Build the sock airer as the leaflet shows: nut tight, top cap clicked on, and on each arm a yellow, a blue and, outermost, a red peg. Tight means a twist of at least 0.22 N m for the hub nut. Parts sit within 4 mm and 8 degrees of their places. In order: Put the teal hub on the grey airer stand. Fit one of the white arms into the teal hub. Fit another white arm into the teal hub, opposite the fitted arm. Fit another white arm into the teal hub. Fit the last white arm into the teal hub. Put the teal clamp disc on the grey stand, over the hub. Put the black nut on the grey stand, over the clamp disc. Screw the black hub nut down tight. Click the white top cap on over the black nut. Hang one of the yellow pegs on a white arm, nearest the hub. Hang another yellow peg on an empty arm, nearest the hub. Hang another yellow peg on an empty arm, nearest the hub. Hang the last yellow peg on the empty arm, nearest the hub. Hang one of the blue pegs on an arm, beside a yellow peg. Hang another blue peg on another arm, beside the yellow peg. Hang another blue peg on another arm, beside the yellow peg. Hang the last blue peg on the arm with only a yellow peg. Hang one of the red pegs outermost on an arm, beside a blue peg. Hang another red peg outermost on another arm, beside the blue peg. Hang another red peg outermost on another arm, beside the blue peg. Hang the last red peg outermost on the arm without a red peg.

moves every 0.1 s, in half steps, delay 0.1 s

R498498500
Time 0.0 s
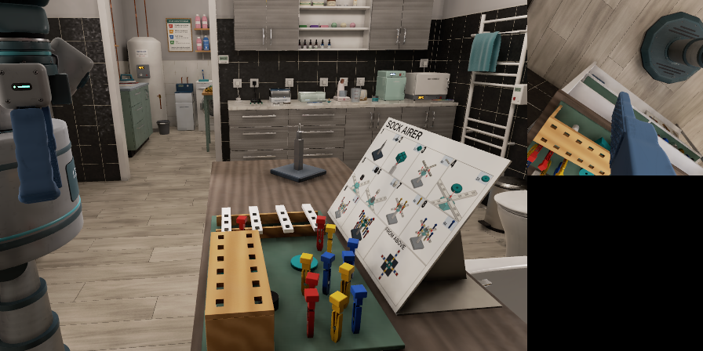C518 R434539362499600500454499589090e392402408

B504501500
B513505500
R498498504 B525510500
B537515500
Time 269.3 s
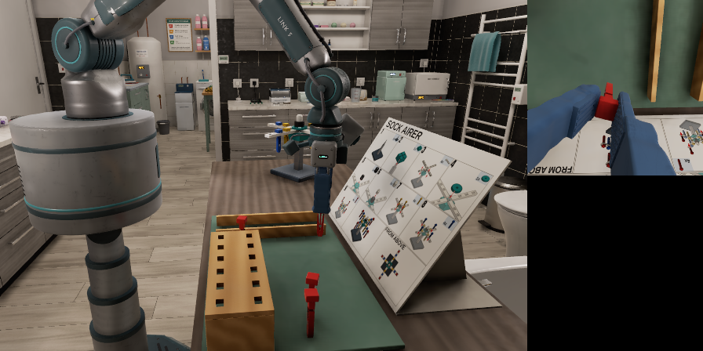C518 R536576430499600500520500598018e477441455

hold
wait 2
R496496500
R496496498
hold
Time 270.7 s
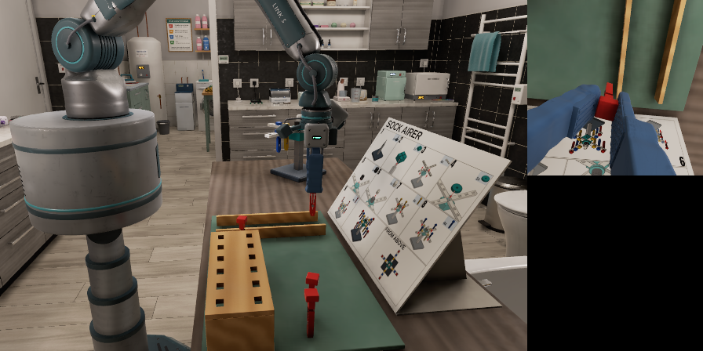C518 R531567448500600500505500600018e473429466

R471448615502474502500
R471446615502474502500
R471446613502474502500
R471446613502474502500
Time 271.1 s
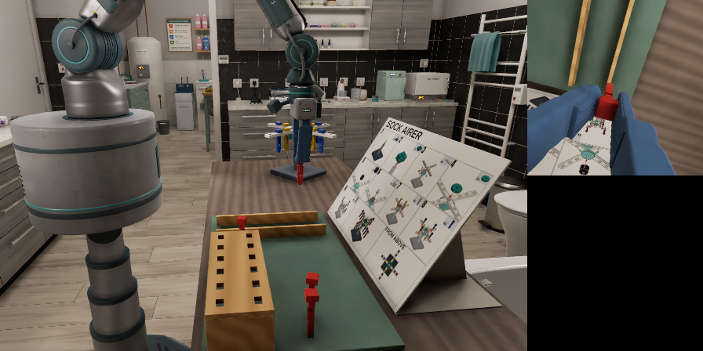C518 R526557472499600500486500599018e467418480

R471450615502474502500
R471452617502474502500
R469458620502474502500
R469462622502472500500
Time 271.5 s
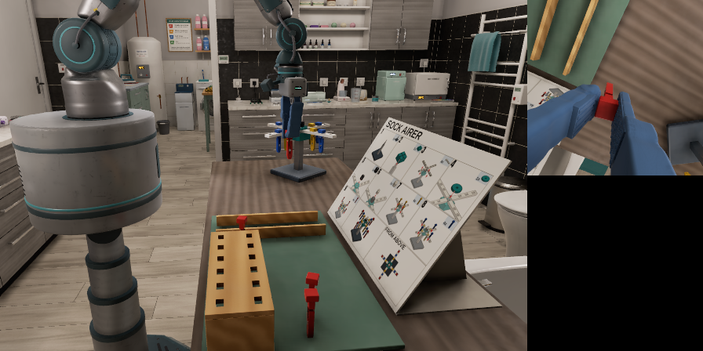C518 R520547496499600499468500595018e459410493

R470470624502472500500
R472474625504472502500
R470482626504472502500
R472486623502472502500
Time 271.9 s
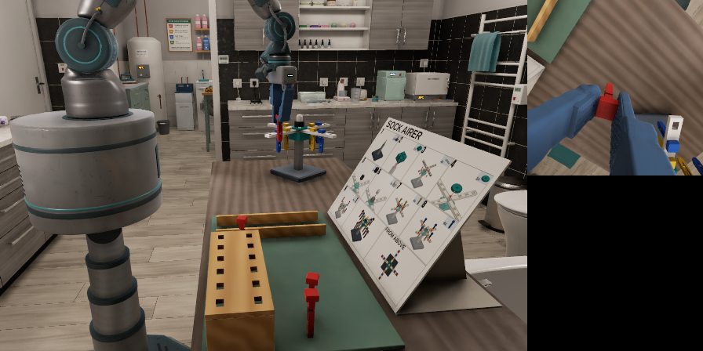C518 R514542521499600500449499586018e453407505

R471492619502472500500
R473496611502474500500
R480498585502480500500
R487498557502488502500
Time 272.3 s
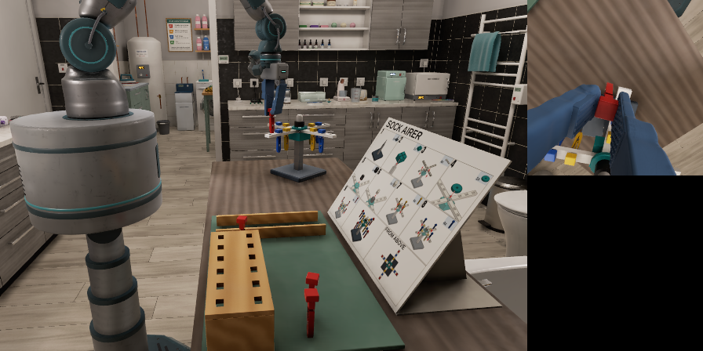C518 R509541543499600499435500576018e450407516

R493498528502494502500
hold
hold
R498498498
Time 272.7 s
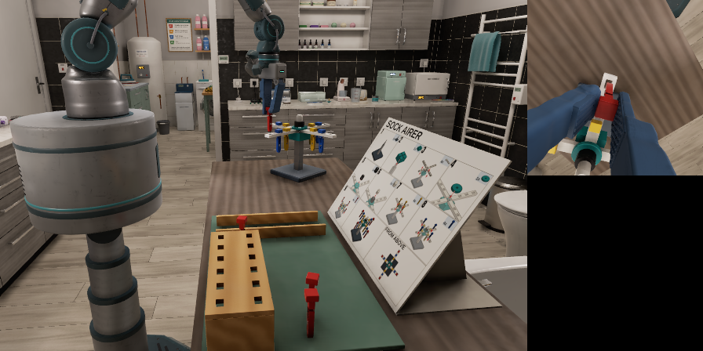C518 R509541547498600500433499574018e450408518

hold
hold
R500498498
R500500498
hold
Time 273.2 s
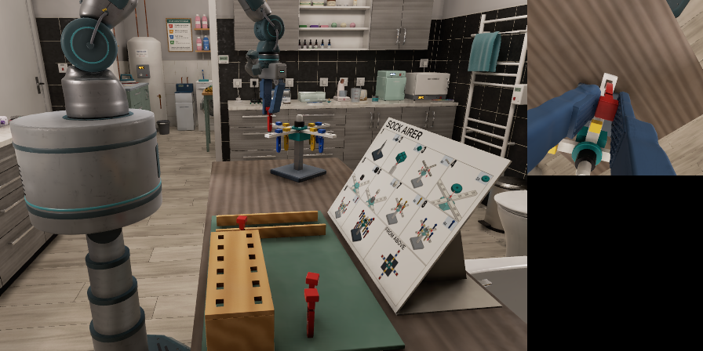C518 R509542547498600500433499574018e450408518

R498498498
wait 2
R498508500
R500518500
R500526500
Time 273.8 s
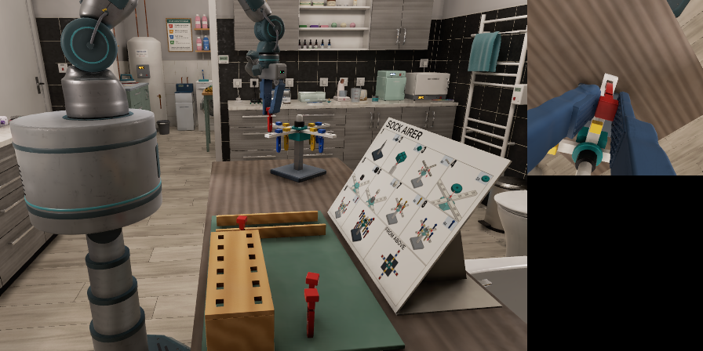C518 R509543547498600500433499574018e452409518

R500530500
R498542500502500498500
R496554498
R498550498
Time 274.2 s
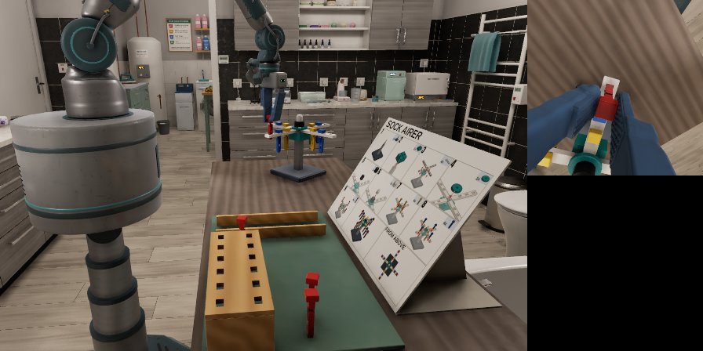C518 R509551547499600501433499574018e456413520

R498536498
R498516498
hold
hold
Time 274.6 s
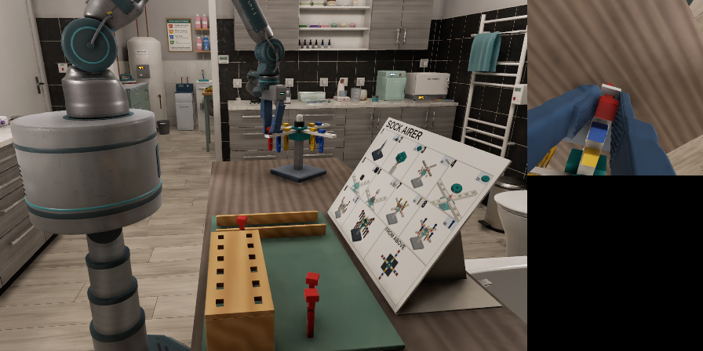C518 R509558547499600501433499574018e459416522

hold
R496498500498500500514
R496498500500500500508
hold
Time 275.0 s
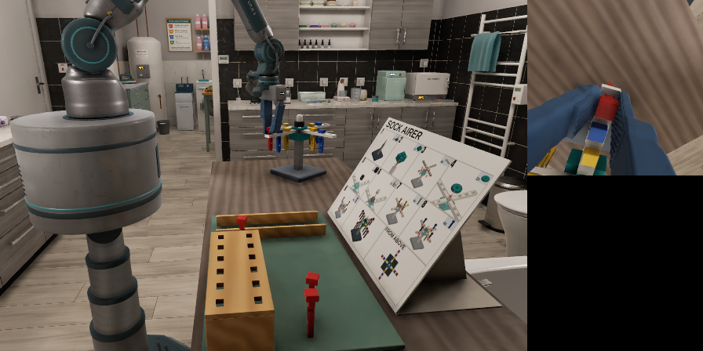C518 R509558547499600500432499574031e459416522

hold
hold
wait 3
R498494498
R498480500
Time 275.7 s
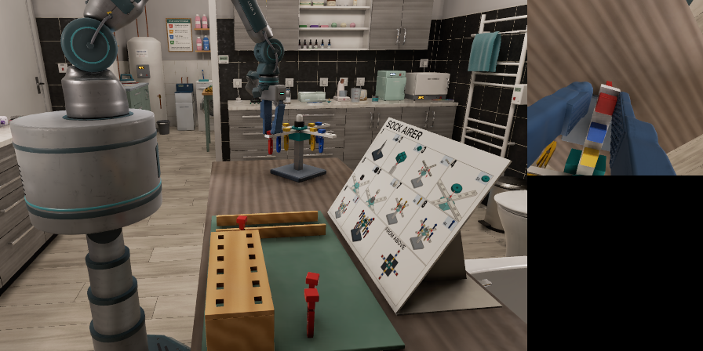C518 R509558547499600501433499574026e459416522

R496462498
R497452488
R499456470500498500500
R503474436500494500500
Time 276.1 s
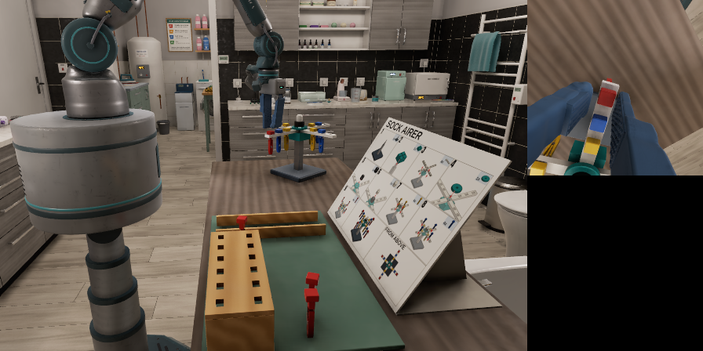C518 R509551545499600501432499574026e454411518

R506492404498492500500
R507508382498492500500
R506514376500490500505
R506518374500490500500
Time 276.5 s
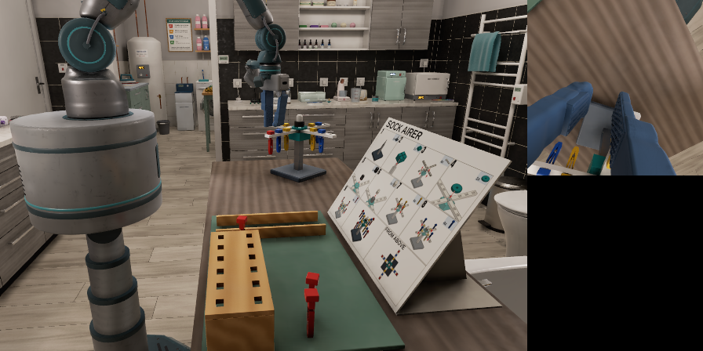C518 R510550525499600501428499570026e456409507

R508518375498490500500
R506520376498490500497
R508520375498490498500
R506520374498490498500
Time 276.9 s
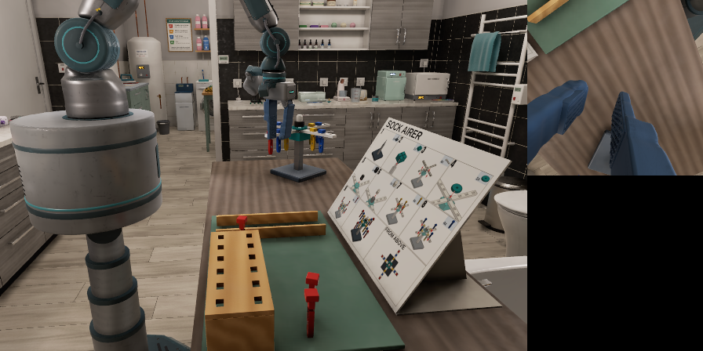C518 R512554500499600502423498564030e460411493

R506520374496488498500
R506518374496488500500
R506520376498490500500
R508518375498490498500
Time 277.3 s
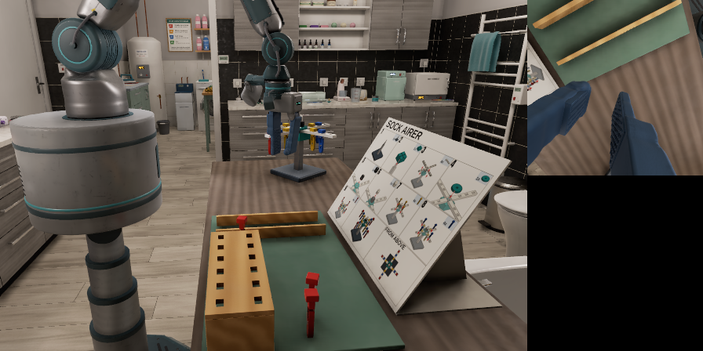C518 R514559473499600501418498557028e464415478

R506520376498490498500
R506518376496490500500
R506520376496490500500
R508520375498490498500
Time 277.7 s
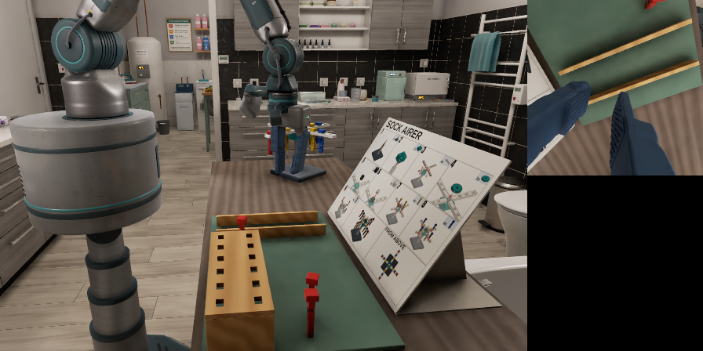C518 R516563448499600501414498551028e466421463

R508518373498490498500
R506518374498490500500
R506518376496490500500
R506520376496490498500
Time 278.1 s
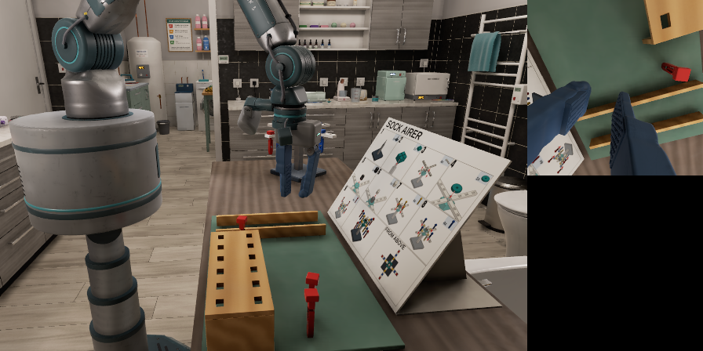C518 R518568421499600502411498545028e466430448

R506518376498488498500
R506518376498490500500
R508518377498490500500
R509518383498490498500
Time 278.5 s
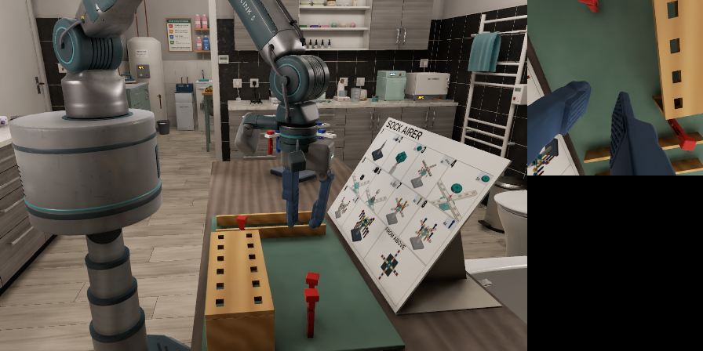C518 R520572395499600502407498538028e466442435

R505516392496490498500
R502512416496492498500
R501508444
R503502474
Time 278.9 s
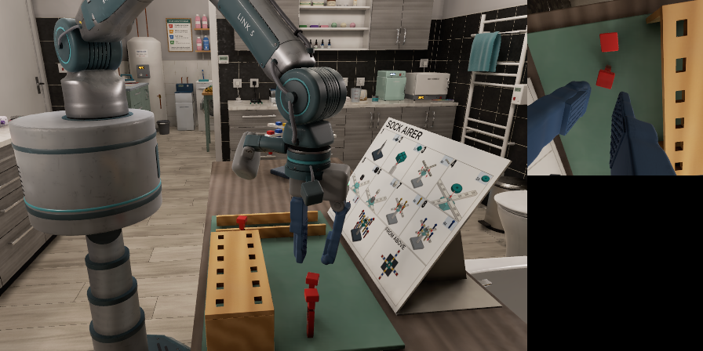C518 R521576375499600501405499532028e465454426

hold
hold
hold
hold
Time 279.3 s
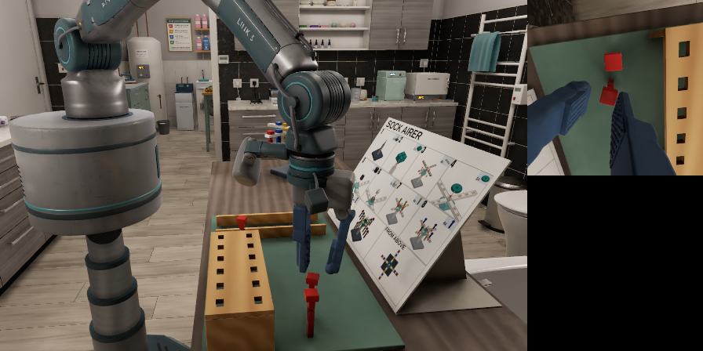C518 R522576373500600500405500532028e465454425

hold
hold
R498496502
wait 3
R494514502500494500500
R492530502500492500500
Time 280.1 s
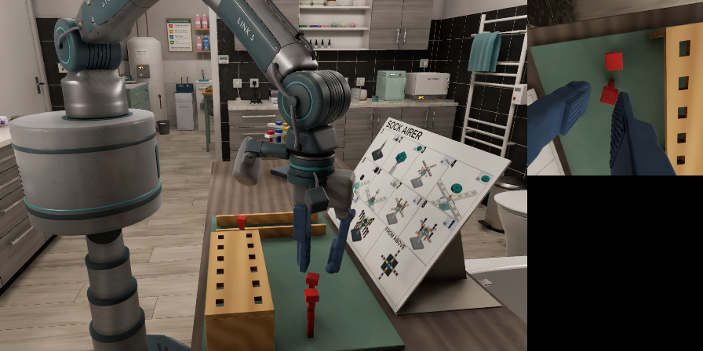C518 R522576373500600500405500531028e466455425

R494538502500494500500
R496532502
R496522502
R494514502
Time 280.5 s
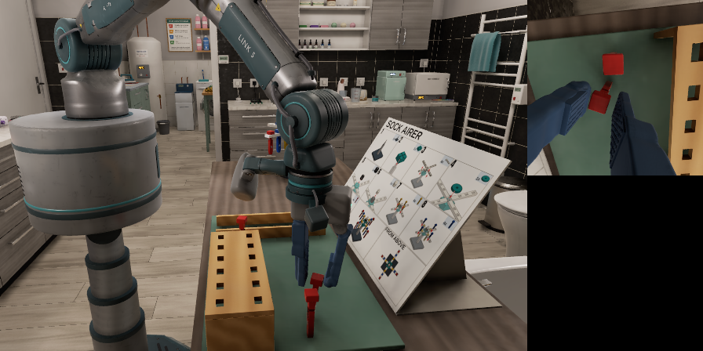C518 R522583373500600500404500528028e467459424

R494514502
hold
hold
hold
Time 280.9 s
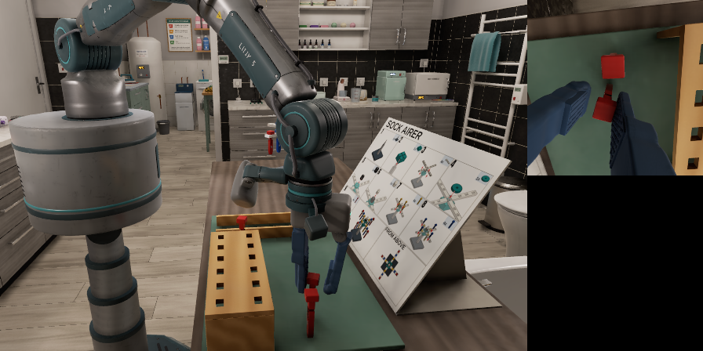C518 R521585373500600500404499528028e467460424

hold
R496496502500500500472
hold
hold
hold
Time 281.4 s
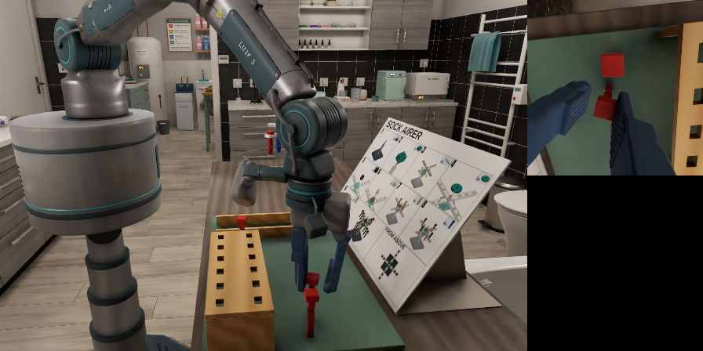C518 R521585373499600500404499528018e467460424

hold
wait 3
R498494500
R498480500
R498466500
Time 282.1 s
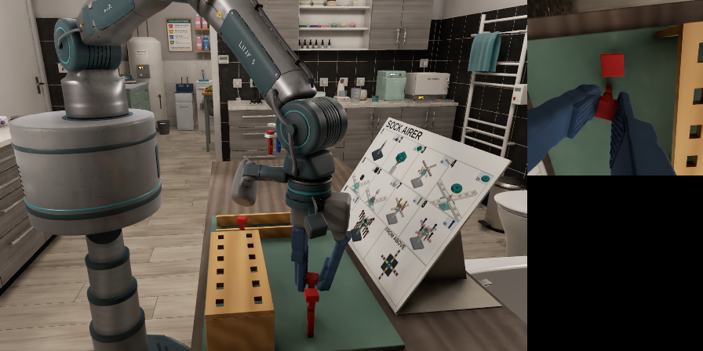C518 R521585373499600500404499528018e467459424

R496456502
R496456502
R498470502
hold
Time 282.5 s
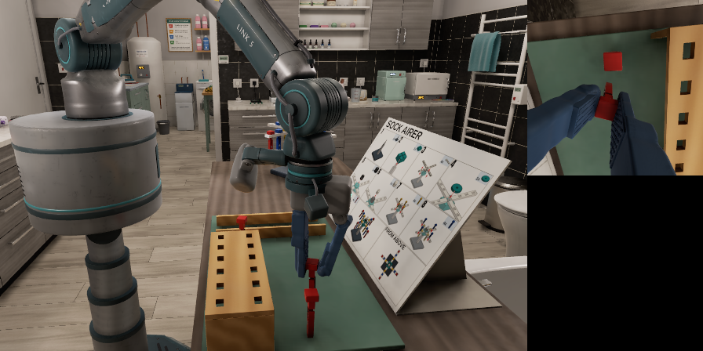C518 R521577373500600500404500528018e465454426

R498498500
hold
hold
hold
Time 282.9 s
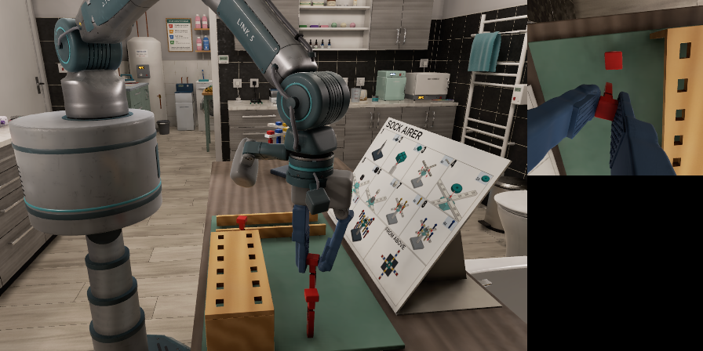C518 R521576373499600500404499528018e465454426

R501490522500496500500
R506482544500492500500
R513472575500488500500
R518466595500484500500
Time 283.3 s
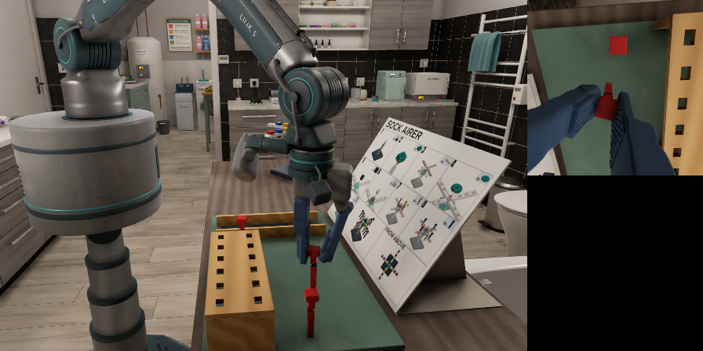C518 R523574381500600500403500523018e466449430

R521462611500480500500
R523460615502480502500
R523460617502480502500
R523460617502480500500
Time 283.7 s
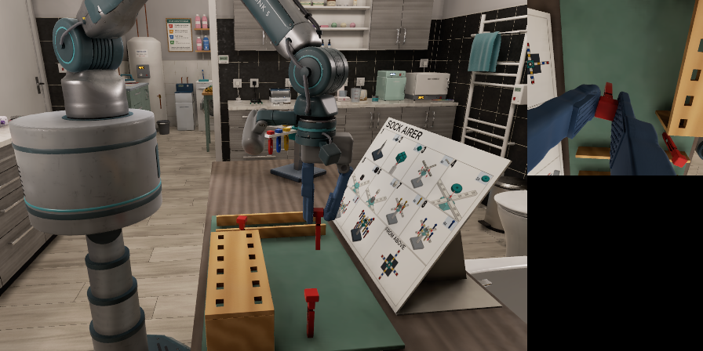C518 R528566405499600500400499509018e469437444

R521460617500480500500
R521460617502480502500
R523460617502480502500
R523460617502480500500
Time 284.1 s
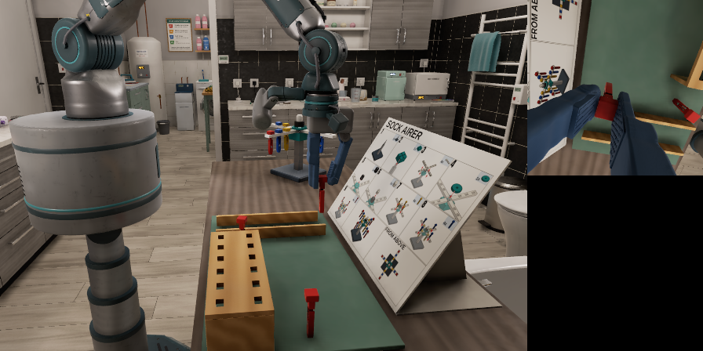C518 R533558429499600499400499494018e470428458

R523460617502480500500
R521460619502480500500
R523460619502480500500
R523460617500480500500
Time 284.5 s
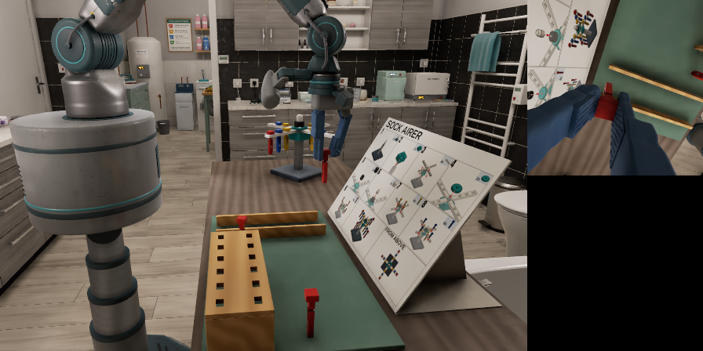C518 R538551454499600499402499480018e470422472

R523464617500480502500
R523468619502480502500
R524474621502478500500
R525476621502478500500
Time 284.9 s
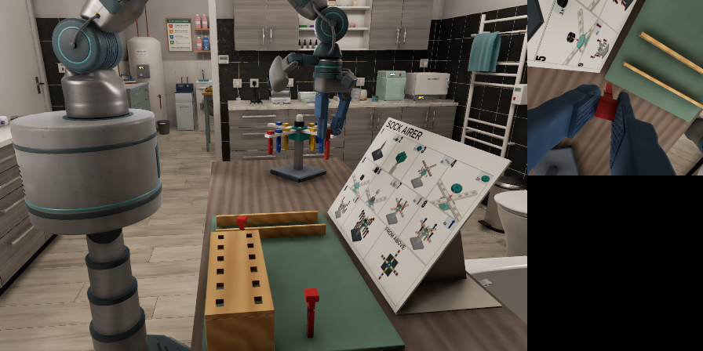C518 R544544478498600499406498465018e470420485

R524480621502480500500
R525484621502480500500
R524490621502478500500
R526494623500478500500
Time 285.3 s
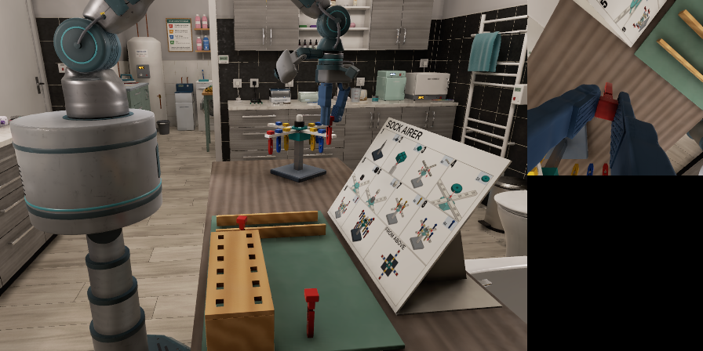C518 R549542503497600498413497452018e472423498

R526496623500478500500
R525498621502478500500
R523498615502480500500
R521498605502482500500
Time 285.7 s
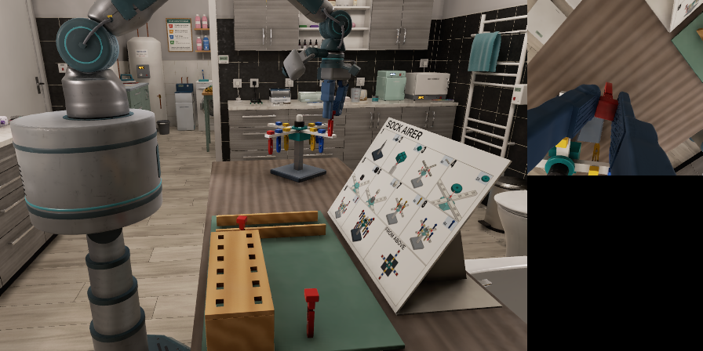C518 R555541528497600498421496439018e476430510

R516496581502486500500
R511498556502490500500
R503496526
R498498508
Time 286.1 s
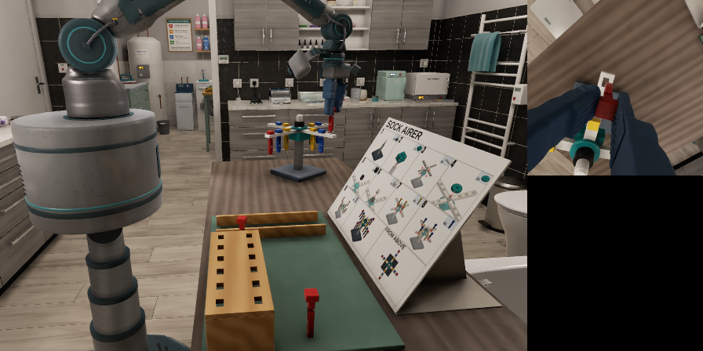C518 R558542541496600498426496433018e478435517

hold
hold
R500506498500500498500
R500518498
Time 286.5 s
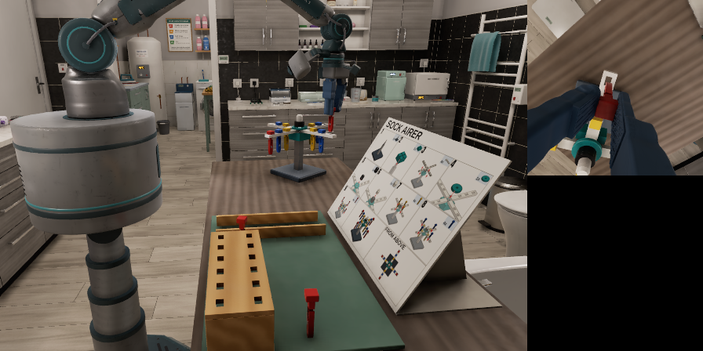C518 R558542541497600498426497433018e478435517

R500526498
R498530500
R498544500
R496556500
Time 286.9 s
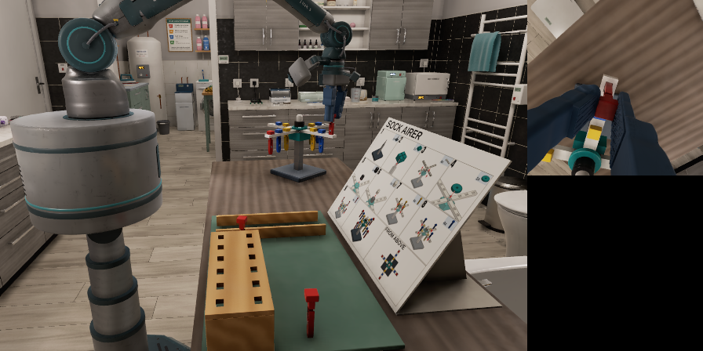C518 R558549541497600498426497433018e480439517

R496552500
R498536500
R498516500
hold
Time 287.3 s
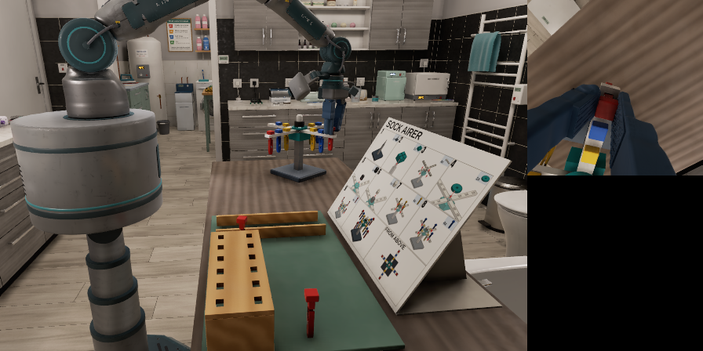C518 R558558541497600498426497433018e482443518

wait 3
R496498500500500500514
R496498500502500500508
hold
hold
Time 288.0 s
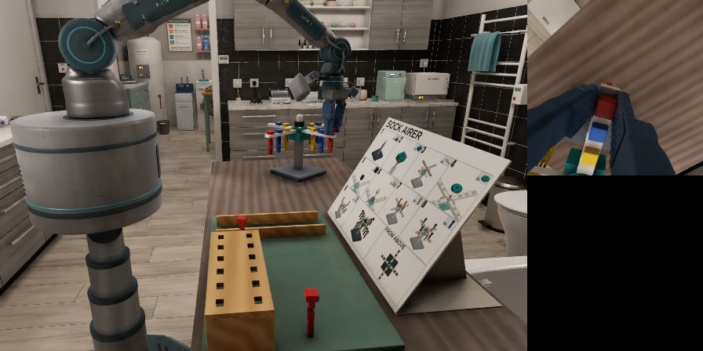C518 R558558541497600499426497433026e482443518

hold
hold
R496490498
R496472498
R494456492
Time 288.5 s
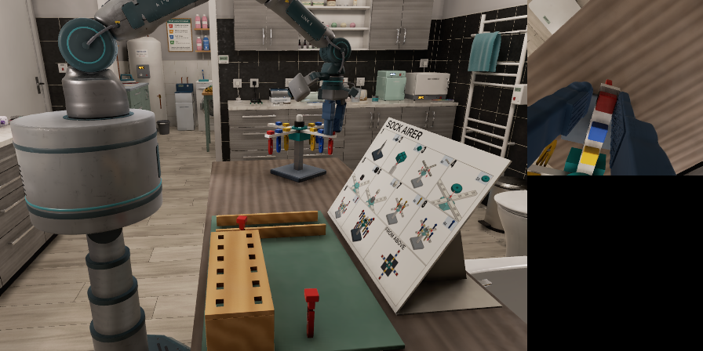C518 R558557541497600499426497433026e481442517

R491452482500502498500
R488462456500506500500
R483478425500508500500
R477498399500510500500
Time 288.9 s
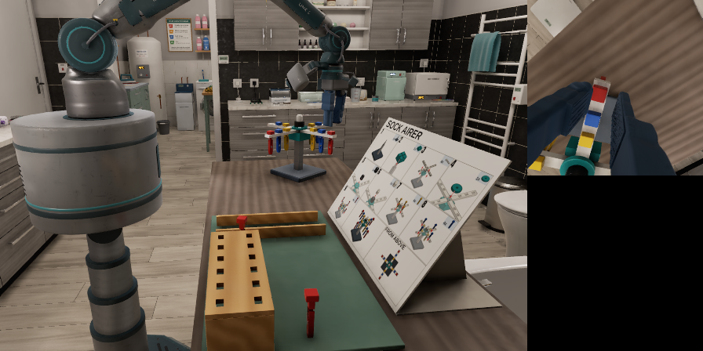C518 R557549535498600499424498435026e478434512

R473508385498514500500
R473516381498514500504
R473516381498514500500
R471516381500514500500
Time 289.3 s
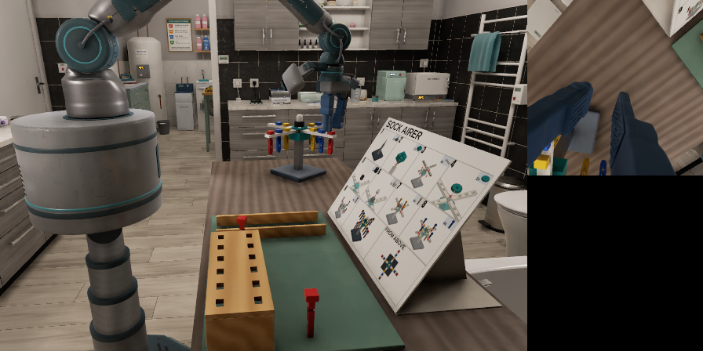C518 R552552511498600499419498442026e477429500

R471516381500514500500
R471518381498512500500
R471518381498512498500
R471516381498514498500
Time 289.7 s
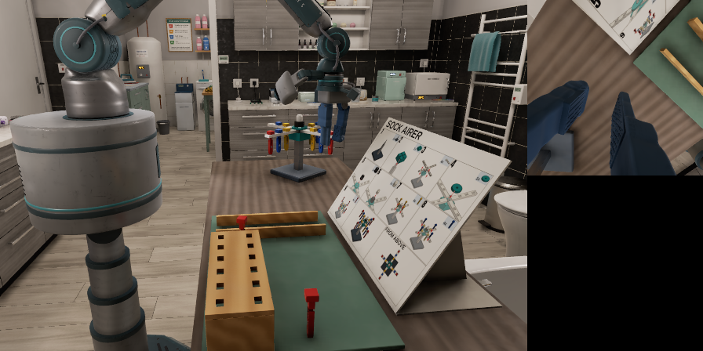C518 R547556486498600500414498450030e476427487

R471516381498514500500
R473516381498514500503
R473516381498514500500
R471516381498514500500
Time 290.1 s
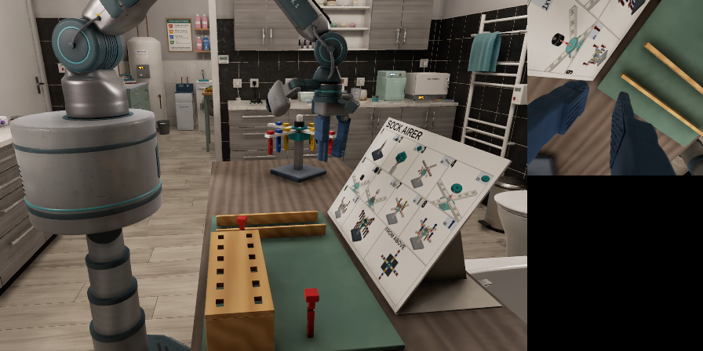C518 R541560461499600500409499459030e475428473

R471516381498512500494
R471518381498512500500
R471516381498514498500
R471516383498514498505
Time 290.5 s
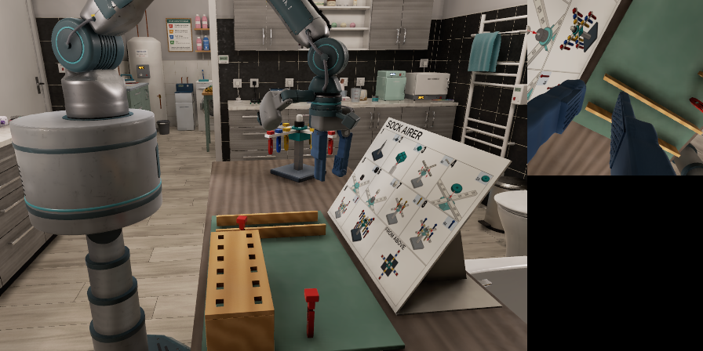C518 R536564436499600500405499467028e473432459

R471516383500514500500
R471518381500514500500
R473518381498514498500
R471516381498514498500
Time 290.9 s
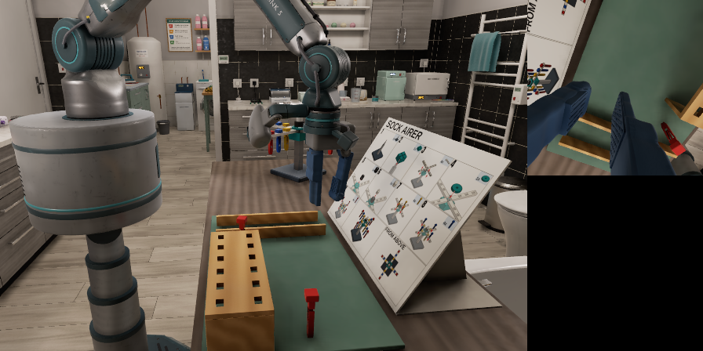C518 R530568411499600501403499477028e471439444

R471514383498512500500
R471516381498512500500
R473518381498514500500
R473516385498514498500
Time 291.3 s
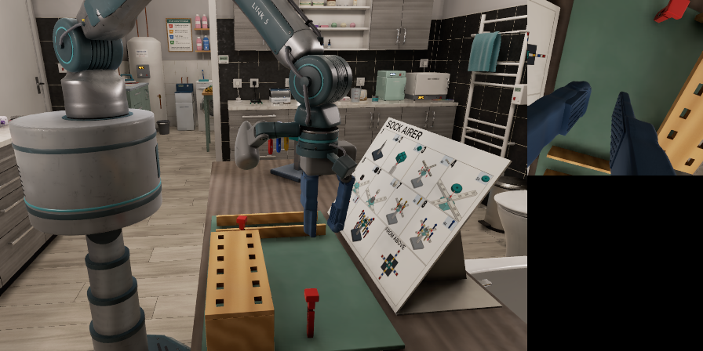C518 R525572386499600501401499486028e467449431

R473514391498512498500
R476512409498510498500
R483508435498508500500
R490504464
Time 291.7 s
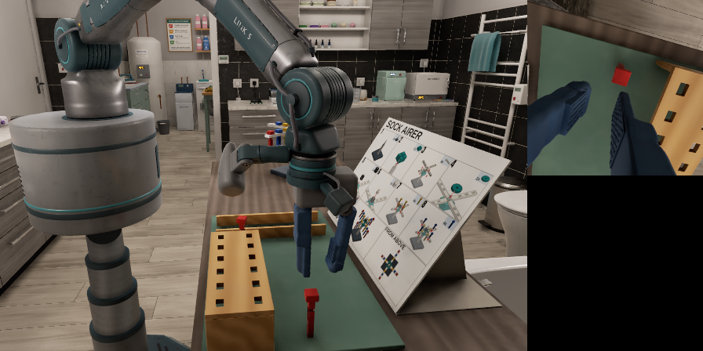C518 R520576365500600501400500495028e464460421

R495498486
hold
hold
hold
